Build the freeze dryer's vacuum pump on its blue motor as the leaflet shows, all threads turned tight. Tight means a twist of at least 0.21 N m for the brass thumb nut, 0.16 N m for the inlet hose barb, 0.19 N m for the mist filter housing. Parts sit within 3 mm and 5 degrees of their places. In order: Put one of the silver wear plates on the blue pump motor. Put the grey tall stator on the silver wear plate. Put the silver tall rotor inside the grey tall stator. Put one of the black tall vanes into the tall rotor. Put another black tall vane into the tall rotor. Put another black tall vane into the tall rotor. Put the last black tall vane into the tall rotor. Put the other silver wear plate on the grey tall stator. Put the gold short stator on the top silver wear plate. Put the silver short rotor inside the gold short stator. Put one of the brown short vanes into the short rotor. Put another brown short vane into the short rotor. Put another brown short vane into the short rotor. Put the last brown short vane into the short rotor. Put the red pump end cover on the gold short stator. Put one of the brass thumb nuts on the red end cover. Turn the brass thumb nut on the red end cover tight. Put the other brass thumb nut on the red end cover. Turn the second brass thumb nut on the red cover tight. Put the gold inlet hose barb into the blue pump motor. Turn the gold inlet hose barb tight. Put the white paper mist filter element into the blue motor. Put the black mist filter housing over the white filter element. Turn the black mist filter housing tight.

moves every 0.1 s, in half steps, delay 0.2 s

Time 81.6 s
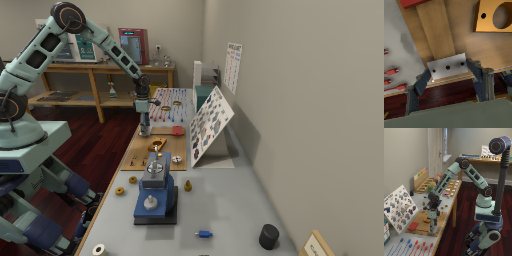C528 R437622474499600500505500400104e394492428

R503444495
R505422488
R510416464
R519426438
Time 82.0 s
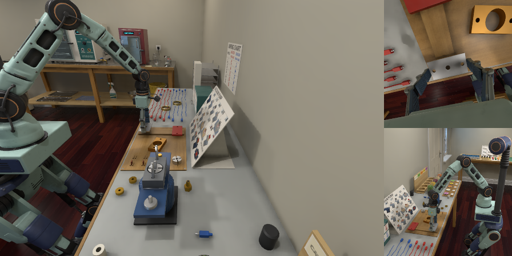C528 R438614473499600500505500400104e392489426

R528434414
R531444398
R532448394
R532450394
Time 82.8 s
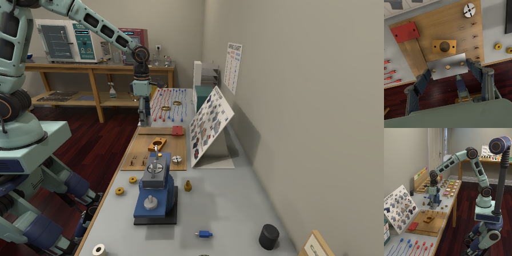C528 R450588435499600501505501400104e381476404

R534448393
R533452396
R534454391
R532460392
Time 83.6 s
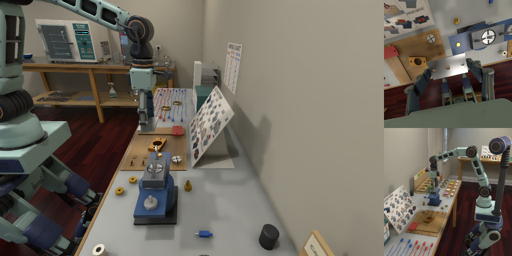C528 R465568388499600500504500400104e381475391

R534492393
R532498400
R525510423
R517520447
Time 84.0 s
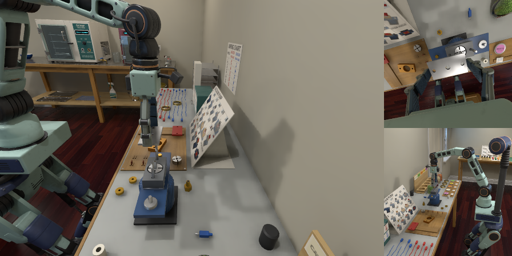C528 R473566364499600501504501400104e389479384

R510522472
R503520489
R499512498
hold
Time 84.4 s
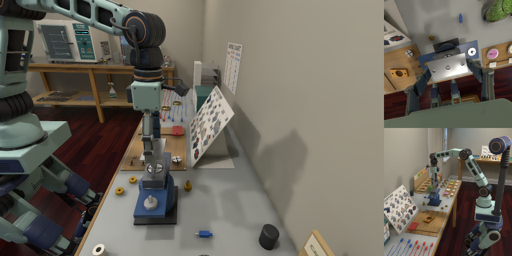C528 R477570353499600500504500400104e395484379

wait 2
R499502502
R499506502
R501508502
R500508500
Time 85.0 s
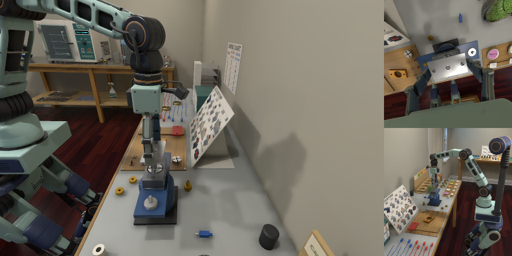C528 R477572353499600500504500400104e395484379

R500508500
R498508501
R498508501
R500508500
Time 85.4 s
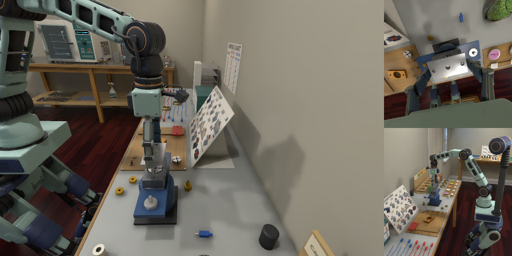C528 R477574354499600500504500400104e395484379

R500508500
R500508500
R500508500
R500508500
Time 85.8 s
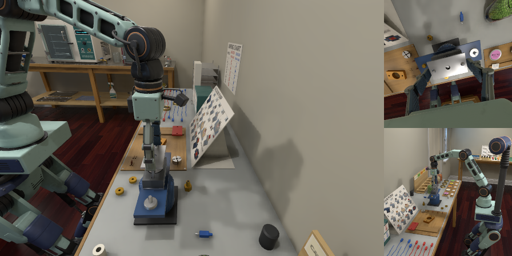C528 R476576354499600500504500400104e396484379

R500512500
R500516500
R500498500
R500496500
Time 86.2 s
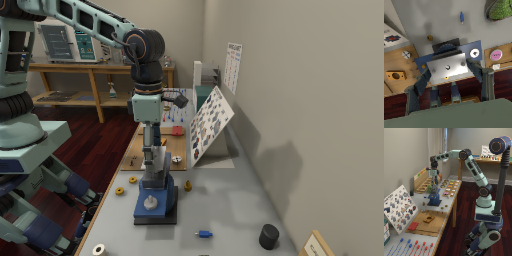C528 R477577354500600500504500400104e396485379

hold
hold
hold
hold
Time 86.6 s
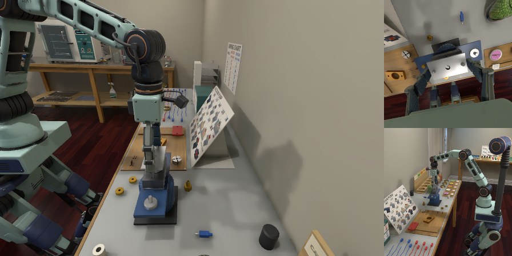C528 R476577354499600500504500400104e396485379

R498496501
R498494499
R498498499
R500504500
R500508500
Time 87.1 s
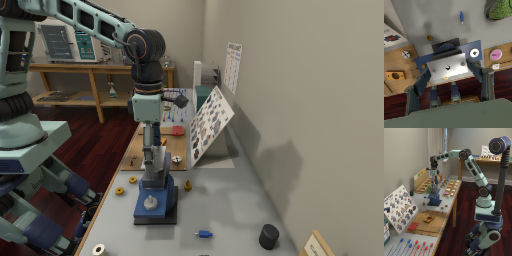C528 R476577354499600500504500400104e396485379

R500510500
R500510500
R498508501
R498508501
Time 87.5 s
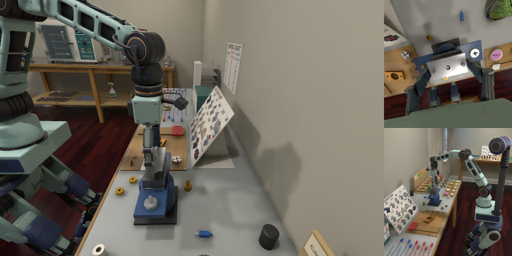C528 R476578354499600500504500400104e396485379

R500508500
R500510500
R500510500
R498510501
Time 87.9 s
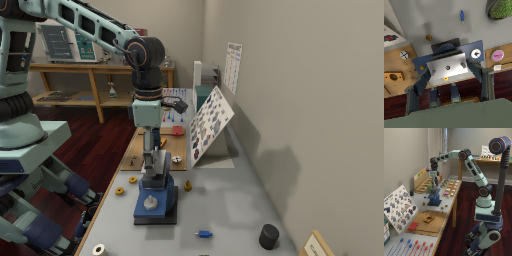C528 R476580354499600500504500400104e396485379

R498508501
R498508501
R499508498
R499510498
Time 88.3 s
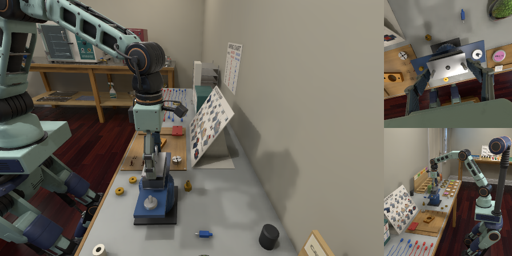C528 R476583354499600500504500400104e397485378

R500508500
R498504501
hold
R498500501
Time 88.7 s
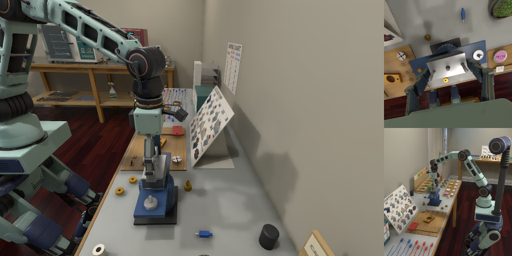C528 R476585353499600500504500400104e398486378

hold
hold
R498500501500500500510
R498500501500500500509
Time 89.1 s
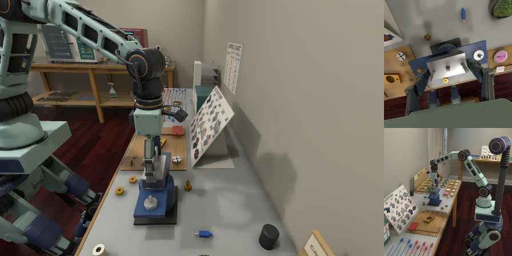C528 R476586354499600500504500400104e398486378

hold
hold
R502492499
R502480499
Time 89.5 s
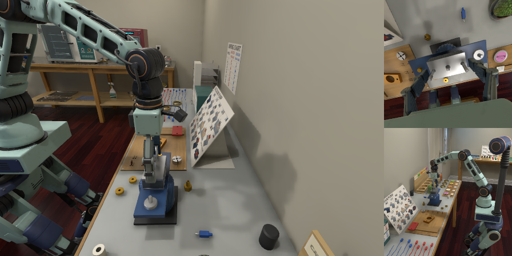C528 R476586354499600500504500400113e398486378

R500460500
R500436500
R499426509
R497434524500502500500
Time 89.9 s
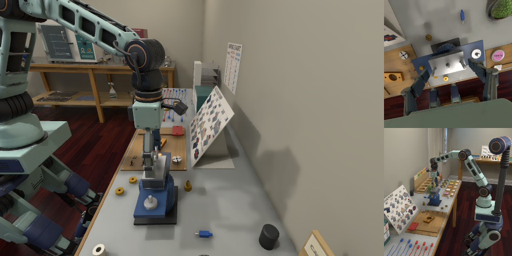C528 R476579354499600500504500400114e397485378

R495456552501504502500
R492478582501506502500
R486500603500508500500
R483510614500510500500
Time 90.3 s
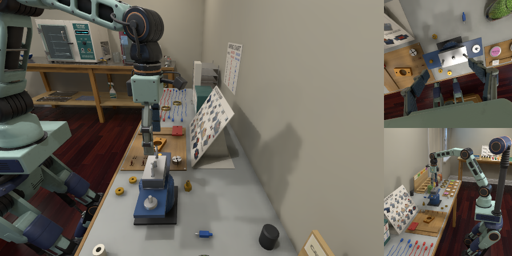C528 R475567362499600500502500400114e392482381

R482520619500510500500
R482534619502510501500
R482546612502510501500
R482558606500510500500
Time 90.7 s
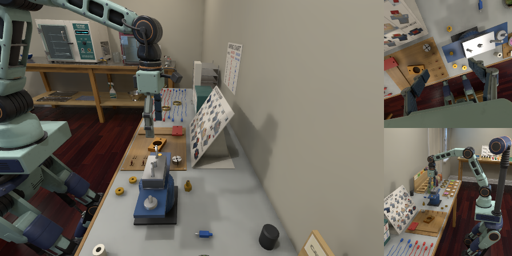C528 R471570387499600499495499400114e387478390

R481566602500508500500
R482570598502508499500
R482572598502510499500
R482572598502510499500
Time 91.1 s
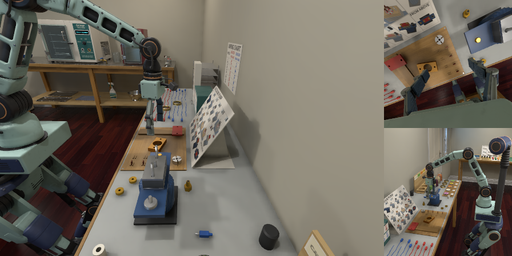C528 R467583410499600499488499401113e387478397

R483574593502508499500
R483574589502508499500
R487572573502508499500
R491570547
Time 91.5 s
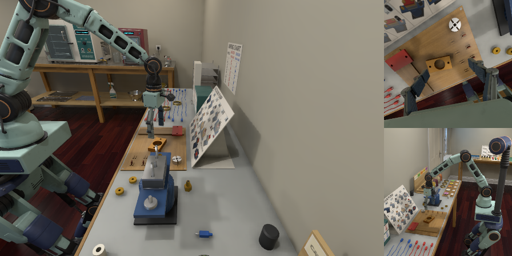C528 R462600430499600500480500402114e392482406

R496554520
R498536507
R499520502
hold
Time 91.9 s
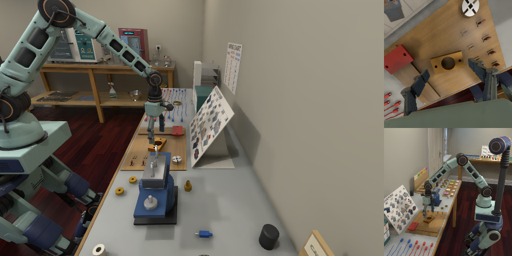C528 R461613440499600500478500403114e398488413

R500500500500502500500
hold
hold
R499510498
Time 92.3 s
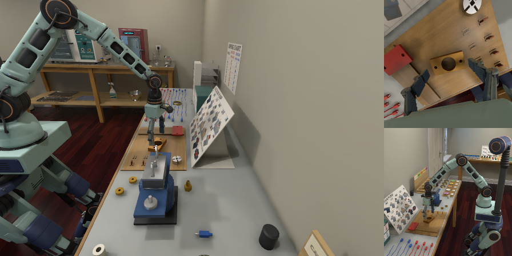C528 R460615440499600500477500403114e399489413

R499522498
R500532500
R500532500
R500528500
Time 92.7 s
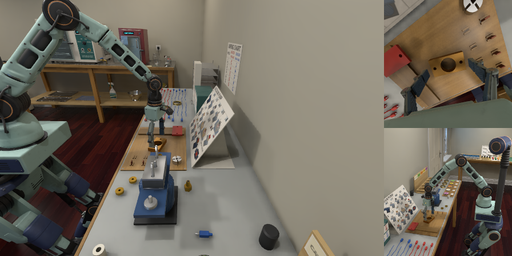C528 R460618440499600500477500403114e400490414

R500520500
R500512500
R500504500500500500482
R500500500
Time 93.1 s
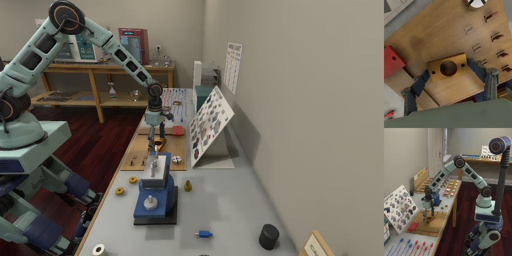C528 R460624440499600500477500403114e403493415

hold
hold
R500498500
R500486500
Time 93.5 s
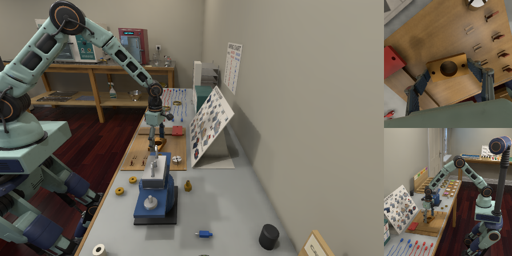C528 R460624440499600501477500403104e403493415

R499468498
R503436495
R504408486499498498500
R507398462500496500500
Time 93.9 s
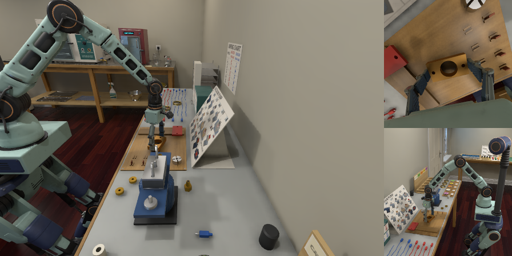C528 R460620439498600500477500403104e402492414

R512398436500494500500
R516406416500492500500
R515410407500490500500
R516414403500490500500
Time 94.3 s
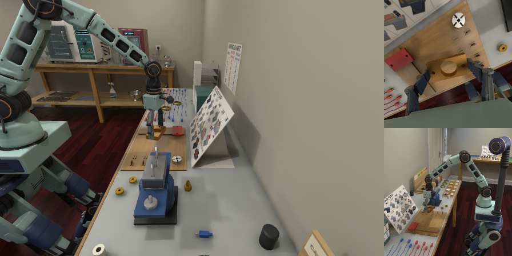C528 R462599429499600500481500402104e393483408

R517416405500492500500
R516418401498492501500
R517420399498490501500
R520432394500490500500
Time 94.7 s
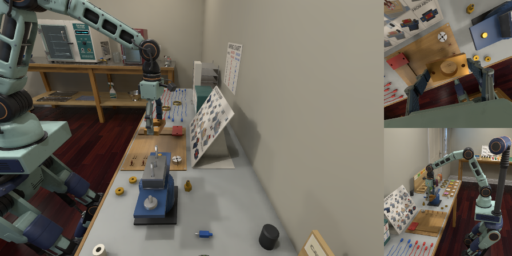C528 R466581409499600501488501401104e387478398

R520444389499490498500
R520458381498490499500
R520470381498490501500
R520484383500490500500
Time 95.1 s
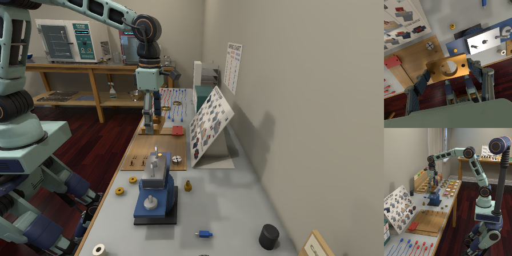C528 R471567385499600500496500400104e385477391

R519494392499492498500
R515506412498494499500
R512516436498496499500
R506520467
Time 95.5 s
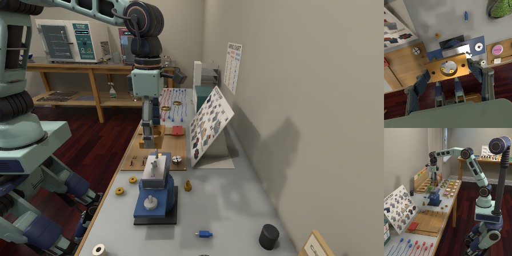C528 R475565360499600501503501400104e391481383

R502518487
R499510498
hold
hold
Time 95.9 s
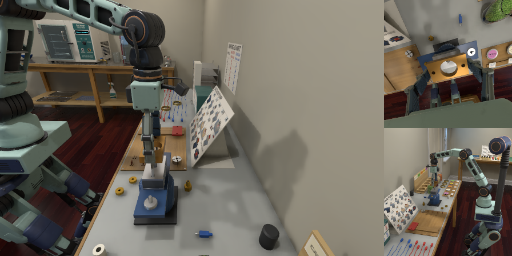C528 R477570353499600500504500400104e395484379

hold
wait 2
R499500502
R499504502
R499506502
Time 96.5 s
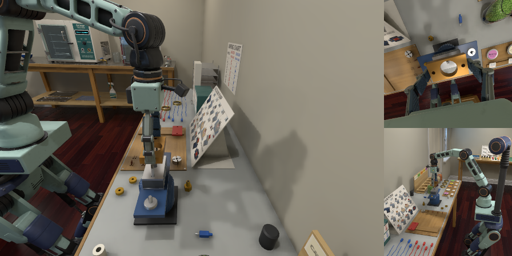C528 R477570353499600500504500400104e395484379

R500506500
R500508500
R500508500501500502500
R498506501
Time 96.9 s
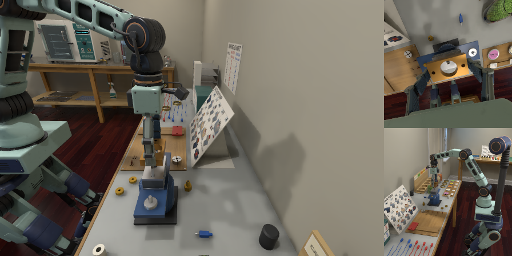C528 R477572354499600500504500400104e395484379

R498506501
R498506501
R498506501
R500506500
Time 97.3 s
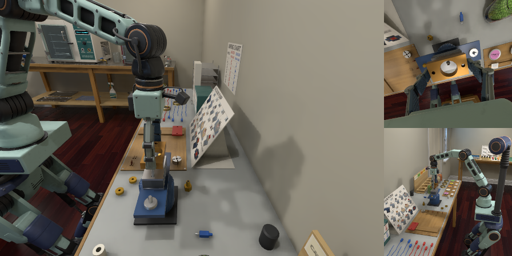C528 R477575354499600500504500400104e396485379

R500508500
R500512500
R500496500
hold
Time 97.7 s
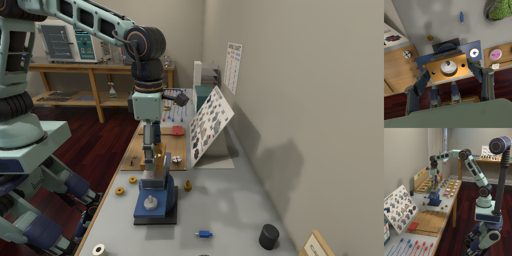C528 R477576354499600501504501400104e396485379

hold
hold
hold
hold
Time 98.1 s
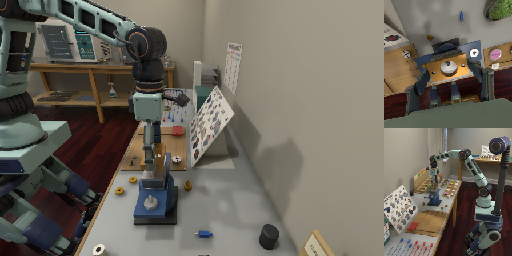C528 R477576354498600500504500400104e396485379

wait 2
R499494498
R499498498
R498504501
R499506502
R501506502
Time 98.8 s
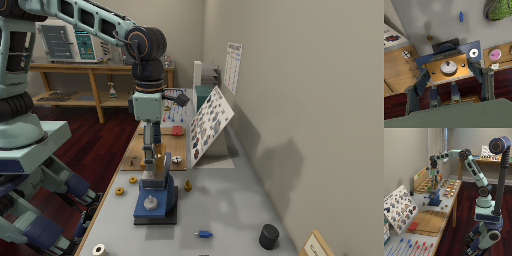C528 R477576353499600500504500400104e396485379

R500506500
R498506501
R498506501
R498506501
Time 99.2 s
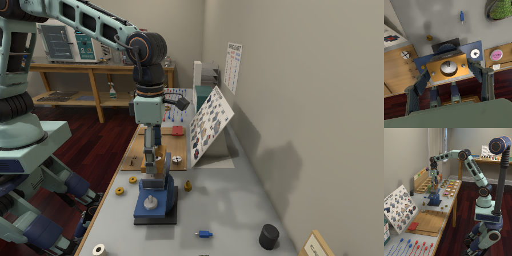C528 R477578354499600500504500400104e397485379

R500506500
R500506500
R498506501
R498506501
